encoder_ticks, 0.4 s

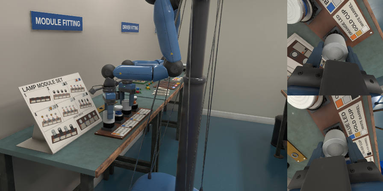R joints -54 -6 99 0 -94 162, 266 46 890, 0 0 -100, -95 30 0, 59. L joints 18 -24 114 0 -91 -162, 274 280 890, 0 0 -100, -59 81 0, 59. Torso joints 830. Base. Camera -236 1381 1314, 28 -93 -25, -95 -30 4
1428,1984,3180,2050,982,3891,59,2252,1777,3350,2045,1014,207,59,830,0,0,2048

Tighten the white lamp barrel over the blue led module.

1428,1984,3179,2049,983,3993,47,2259,1776,3351,2050,1018,99,47,830,0,0,2048
